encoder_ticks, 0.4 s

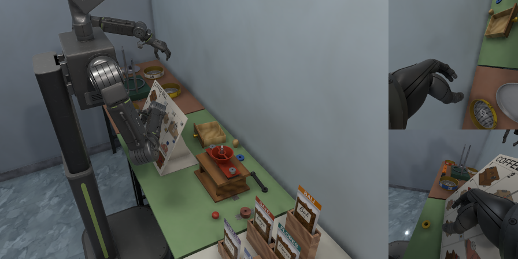R joints 10 18 -61 108 50 -58 -6, 228 111 144, -41 22 -88, 33 94 7, 28, tips 13 11 105, 13 67 105, 5 37 62, -8 34 56, -18 32 50. L joints 54 91 -67 113 73 -39 -9, 473 420 332, 16 25 -95, -84 54 0, 35, tips 13 -15 104, 20 -63 105, 6 -63 105, -8 -34 56, -18 -33 50. Torso joints 864. Base. Camera -56 -1264 1058, 31 76 -57, 91 -41 -5
2167,2251,1351,3272,2611,1383,1977,28,13,11,105,13,67,105,5,37,62,-8,34,56,-18,32,50,2665,3083,1281,3331,2881,1609,1945,35,13,-15,104,20,-63,105,6,-63,105,-8,-34,56,-18,-33,50,864,0,0,2048

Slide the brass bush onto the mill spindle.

2129,2168,1263,3071,2543,1481,1896,28,13,11,105,13,67,105,6,37,62,-8,34,56,-17,32,50,2665,3082,1281,3331,2881,1609,1945,35,13,-15,104,20,-63,105,6,-63,105,-8,-34,56,-18,-33,49,864,0,0,2048
